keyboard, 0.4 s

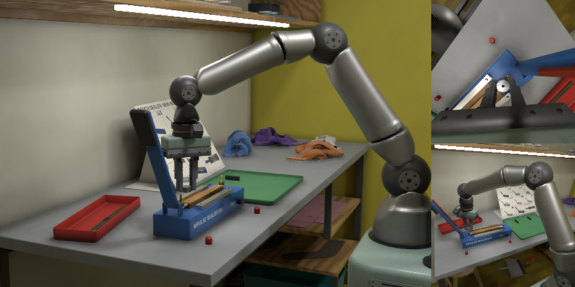R -69 330 1353, 0 100 0, -91 0 -42, 23. Camera 452, 0 17 99, 100 -1 0

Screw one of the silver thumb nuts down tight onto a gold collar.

> a11 r3 w5 q10 x23
